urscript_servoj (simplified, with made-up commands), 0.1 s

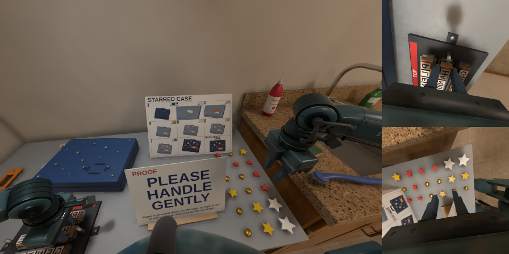R joints 85 80 -80 137 -87 94 -33, 303 -291 194, 0 0 -100, -100 1 0, 35. L joints 85 77 -115 132 63 -79 150, 294 339 49, 0 20 -98, -100 1 0, 27. Torso joints 408. Base. Camera 114 -14 547, 77 -12 -62, -16 -99 0
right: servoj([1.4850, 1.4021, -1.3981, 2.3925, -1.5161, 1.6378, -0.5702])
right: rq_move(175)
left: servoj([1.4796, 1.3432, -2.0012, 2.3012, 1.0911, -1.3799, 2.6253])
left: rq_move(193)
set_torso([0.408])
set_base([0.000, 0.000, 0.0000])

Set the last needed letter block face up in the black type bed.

left: servoj([1.4637, 1.3391, -2.0068, 2.2889, 1.0750, -1.3622, 2.6263])
left: rq_move(255)
